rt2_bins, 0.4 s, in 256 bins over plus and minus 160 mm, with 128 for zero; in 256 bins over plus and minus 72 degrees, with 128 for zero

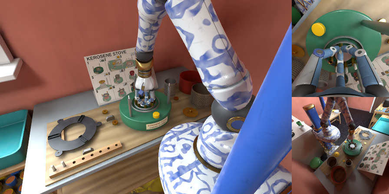R 436 71 903, 0 1 -100, 92 40 1, 5, tips 0 -10 146, 9 5 147, -10 6 146. Base. Camera -107 336 1366, 73 -36 -58, -46 -89 -3

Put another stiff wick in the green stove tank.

0 128 128 128 128 128 128 235 128 122 130 135 132 131 122 132 131 128 128 128
